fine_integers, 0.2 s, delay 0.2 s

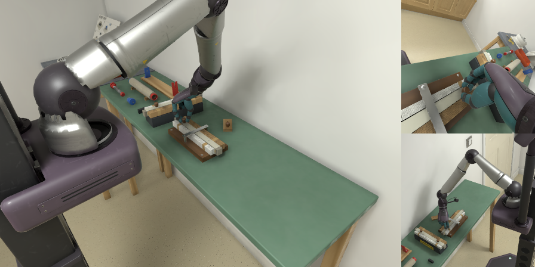R 467 223 66, 0 0 -100, -53 85 -1, 10, tips 15 32 124, 24 57 125, 6 57 125, -9 40 58, -21 40 53. Base. Camera -29 -531 594, 50 66 -56, 77 -63 -5
46658,22267,6600,-8657,30168,-73,998,1470,3228,12433,2368,5705,12503,646,5747,12521,-942,3990,5833,-2130,4010,5303,0,0,0

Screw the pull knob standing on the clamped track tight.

46667,22213,6624,7464,30525,-19,0,1673,5023,11821,2259,5088,12260,613,4993,12173,-1042,4087,5660,-2151,4163,5099,1,9,3
